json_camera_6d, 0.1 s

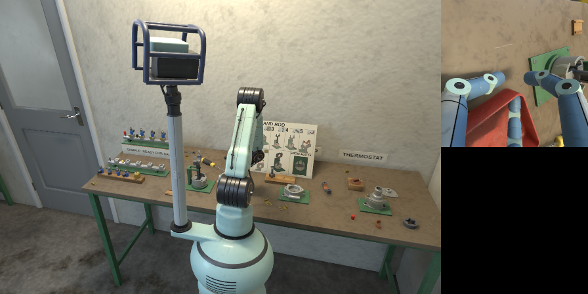R 17 207 1593, -62 71 34, -49 -69 54, 30, tips 0 -23 147, 20 11 146, -21 12 147. Base. Camera 996, -3 -87 -49
{"arm": {"position": [0.017, 0.207, 1.593], "rotation": [-0.612, -0.167, -0.773, -0.489, -0.689, 0.535], "gripper": 0.030, "thumb": [0.000, -0.023, 0.147], "index": [0.020, 0.011, 0.146], "middle": [-0.021, 0.012, 0.147]}, "base": [0.000, 0.000, 0.000]}

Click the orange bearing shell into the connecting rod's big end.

{"arm": {"position": [0.009, 0.197, 1.582], "rotation": [-0.609, -0.169, -0.775, -0.490, -0.688, 0.536], "gripper": 0.030, "thumb": [0.000, -0.023, 0.146], "index": [0.020, 0.012, 0.147], "middle": [-0.020, 0.012, 0.147]}, "base": [0.000, 0.000, 0.000]}
